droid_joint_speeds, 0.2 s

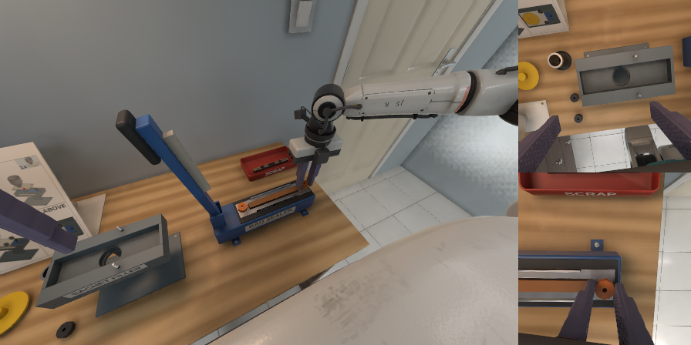R joints 111 64 -119 115 -86 77 56, 405 -306 94, 0 0 -100, -14 -99 0, 27. L joints 117 61 -88 122 115 -104 65, 339 250 272, 0 0 -100, 0 -100 0, 128. Torso joints 329. Base. Head -24 47. Camera 142 -32 518, 62 -28 -73, -41 -91 0

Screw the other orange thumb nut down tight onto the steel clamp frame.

[-0.05, 0.02, 0.06, 0.04, -0.07, 0.02, 2.11, 1.00, 0.00, 0.00, 0.00, 0.00, 0.00, 0.00, 0.00, 0.00, 0.000, 0.000, 0.000, 0.00, 0.00, 0.00]
